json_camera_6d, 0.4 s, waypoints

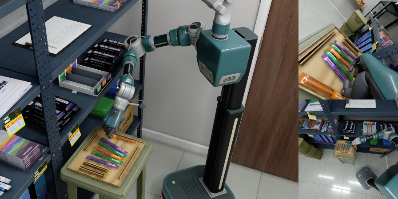R -174 171 1832, -18 77 61, -39 52 -76, 12, tips 17 27 106, 18 66 107, 6 43 74, -10 40 66, -21 39 59. Base. Camera 1536, 5 -79 -61
{"arm": {"position": [-0.174, 0.171, 1.832], "rotation": [0.905, 0.374, -0.205, -0.386, 0.518, -0.763], "gripper": 0.012, "thumb": [0.017, 0.027, 0.106], "index": [0.018, 0.066, 0.107], "middle": [0.006, 0.043, 0.074], "ring": [-0.010, 0.040, 0.066], "little": [-0.021, 0.039, 0.059]}, "base": [0.000, 0.000, 0.000]}

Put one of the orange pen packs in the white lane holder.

{"arm": {"position": [-0.097, 0.207, 1.869], "rotation": [0.927, 0.320, -0.195, -0.351, 0.556, -0.754], "gripper": 0.013, "thumb": [0.018, 0.027, 0.106], "index": [0.017, 0.066, 0.107], "middle": [0.006, 0.043, 0.074], "ring": [-0.010, 0.040, 0.066], "little": [-0.021, 0.039, 0.060]}, "base": [0.000, 0.000, 0.000]}
